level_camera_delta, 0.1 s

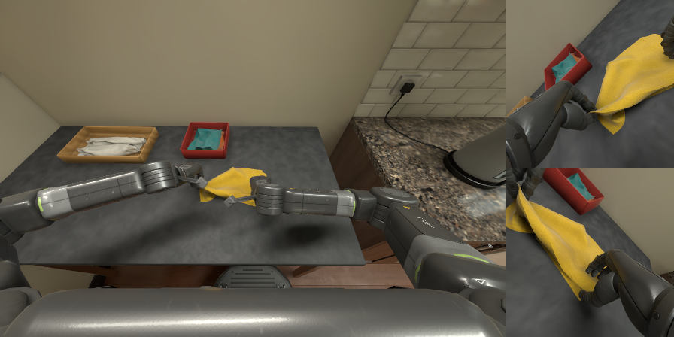R 13 573 302, 0 100 3, -14 -3 99, 38, tips 15 20 125, 21 73 126, 4 73 126, -13 74 122, -27 75 109. L -201 546 337, 1 100 0, -18 0 -98, 0, tips 16 -38 125, 22 -51 126, 9 -51 127, -12 -47 122, -27 -49 109. Base. Head 0 53. Camera 593, 0 80 60, 100 0 0

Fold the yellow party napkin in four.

R500503500500500500499t500500499i500500500m500500500r500500500l500500500 L500500500t504463480i497522489m497512493r500500500l500500500 B500500500
